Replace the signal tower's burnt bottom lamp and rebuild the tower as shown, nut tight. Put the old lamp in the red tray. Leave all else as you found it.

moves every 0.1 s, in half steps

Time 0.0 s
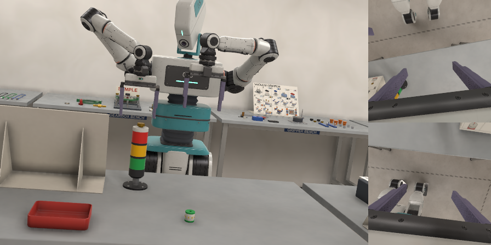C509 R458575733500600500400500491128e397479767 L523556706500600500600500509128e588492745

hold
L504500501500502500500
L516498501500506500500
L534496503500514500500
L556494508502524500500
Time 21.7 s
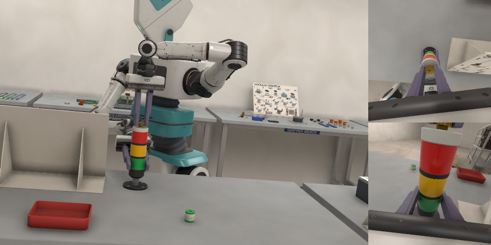C509 R470606644524534409403500474055e409593764 L468569652500600500411500455024e543499654

L500500500500388500500
L500500500500396500500
L500500500500422500500
L500500500500462500500
hold
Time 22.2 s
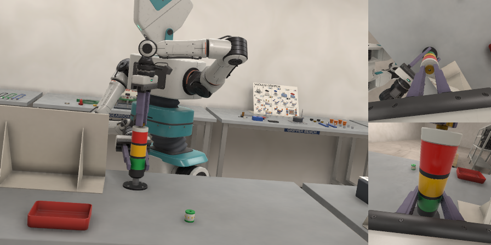C509 R470606644524534409403500474055e409593764 L468569652500600500469500405024e543496655

hold
L500500500500500500510
L500500500500500500509
hold
hold
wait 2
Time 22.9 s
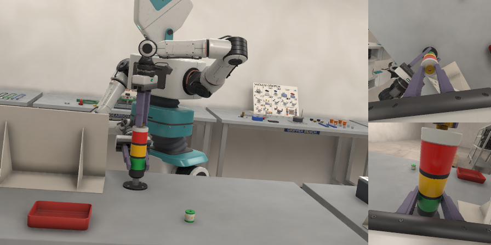C509 R470606644524534409403500474055e409593764 L468569652500600500470500405033e543496655

L498500500500508500500
L498500500500542500500e500500500
L500500500500580500500
L500500500500604500500
L500502498500614500500
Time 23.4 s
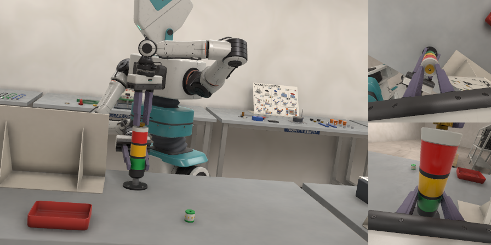C509 R470606644524534409403500474055e409593764 L468569652500600500434500425033e543498654

L500502498500616500500e502516492
L500500500500618500500
L500500500500618500500
L500500500500618500500e501510496
L500500500500618500500
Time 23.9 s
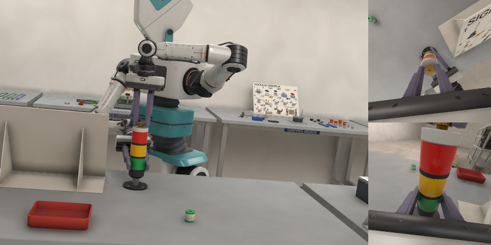C509 R470606644524534409403500474055e409593764 L468569652500600500407500538033e543502652

L498500500500616500500
L500502498500616500500
L500500500500618500500e503510497
L500500500502618500500
L500500500502618500500
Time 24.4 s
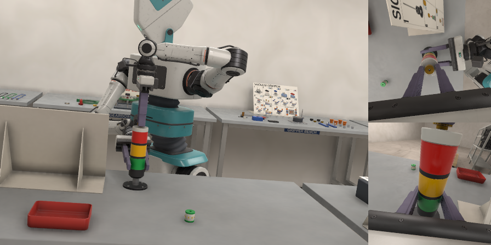C509 R470606644524534409403500474055e409593764 L468569652500600500494500600033e543506651

L500502500500616500500e501510496
L498500500500616500500
L498500500500618500500
L500502500500618500500e497508497
L502500500500618500500
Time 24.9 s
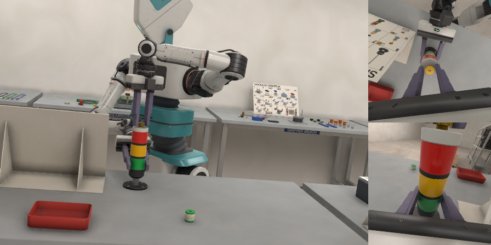C509 R470606644524534409403500474055e409593764 L468569652500600500581500558033e543509650

L500498500500618500500
L500500498500616500500e498508498
L500502498500616500500
L500500500500618500500
L500500500500616500500e497508497
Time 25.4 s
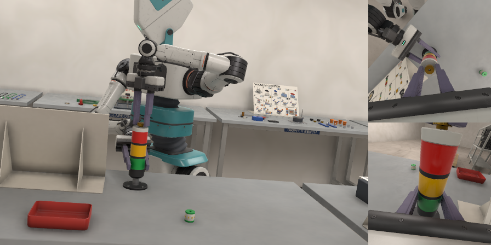C509 R470606644524534409403500474055e409593764 L468569652500600500588500452033e543512649

L498500500500608500500
L500502500500596500467
L500502500498558500500
L500500498498520500500
hold
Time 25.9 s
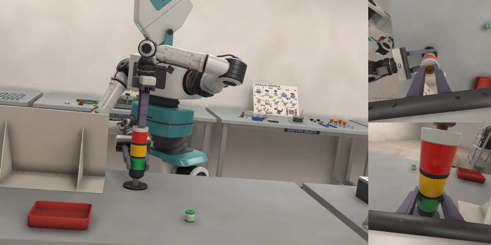C509 R470606644524534409403500474055e409593764 L468569652500600500527500404024e543514648

L500500500500492500500
L500500500500456500500e502492502
L500500500500418500500
L500500500500396500500
L500500500500388500500e501486504
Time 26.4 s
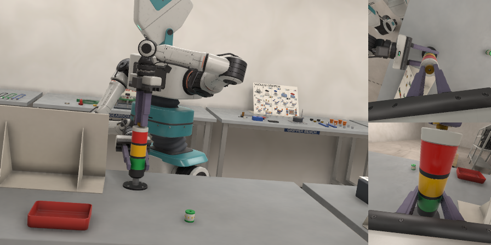C509 R470606644524534409403500474055e409593764 L468569652500600500573500431024e543513648

L500500500500384500500
L500500500500382500500
L500500500500382500500
L500500500500382500500e503486505
L500500500500382500500
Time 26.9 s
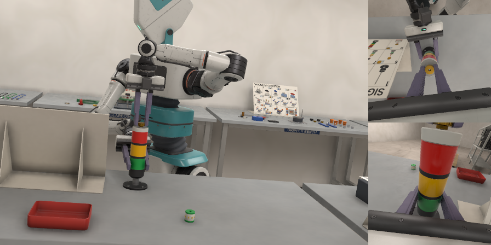C509 R470606644524534409403500474055e409593764 L468569652500600500597500524024e543509649

L500500500500384500500
L500500500500384500500e503488505
L500500500500382500500
L500500500500382500500
L500498500500382500500e503486505
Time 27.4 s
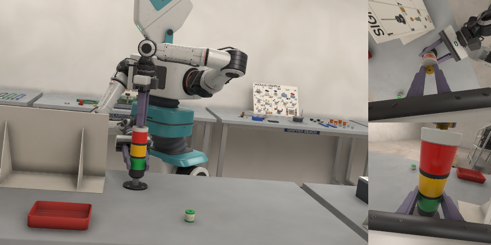C509 R470606644524534409403500474055e409593764 L468569652500600500520500598024e543507650

L500498500500382500500
L500498500500382500500
L500498500500382500500e501484506
L500498500500384500500
L500498500500384500500
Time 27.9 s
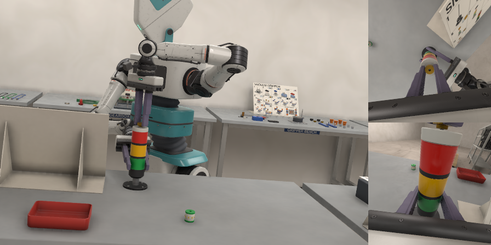C509 R470606644524534409403500474055e409593765 L468569652500600500414500552024e544503652

L500498500500382500500e498484508
L500498500500382500500
L500498500500382500500
L500498500500382500500e500482508
L500498500500384500500
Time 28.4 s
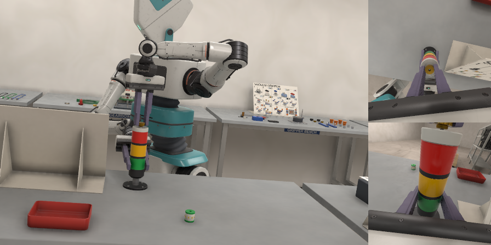C509 R470606644524534409403500474055e409593764 L468569652500600500416500445024e544499654

L500498500500392500500
L500498500500404500500e496480509
L500498500500442500500
L500498500500480500500
hold
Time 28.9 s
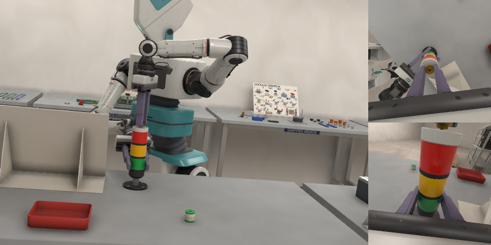C509 R470606644524534409403500474055e409593765 L468569652500600500469500405024e543495656

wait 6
L500496500500500500510
L500496500500500500509
hold
hold
hold
L500502500
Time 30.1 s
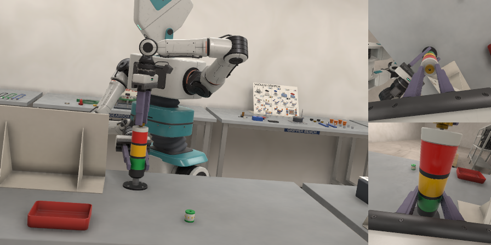C509 R470606644524534409403500474055e409593764 L468569652500600500470500405033e543495656

L500502500500524498500
L500502500500564498500
L500500500500594500500
L500502498500608500500
L500502498500614500500e501514494
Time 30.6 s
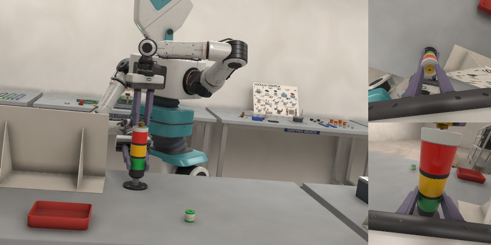C509 R470606644524534409403500474055e409593765 L468569652500600500419500442033e543499654

L500500500500618500500
L500498500500618500500
L500500500500616500500e501514494
L500502500500616500500
L500502500500618500500
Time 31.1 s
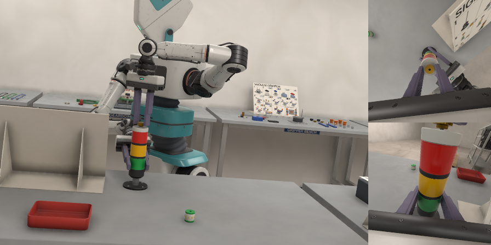C509 R470606644524534409403500474055e409593764 L468569652500600500418500557033e544503652

L500500500500618500500e499510496
L500500500500618500500
L498500500500618500500
L500500500502616500500
L500500498500616500500e500506498
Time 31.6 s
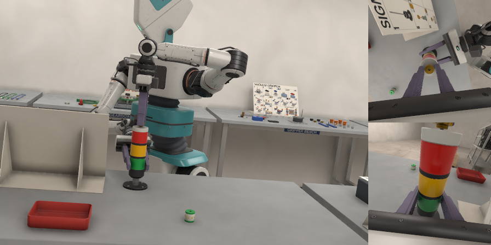C509 R470606644524534409403500474055e409593764 L468569652500600500515500599033e543507650

L500500498500618500500
L498500500500618500500
L500502500500618500500
L500500500500618500500e498508498
L500500500500616500500
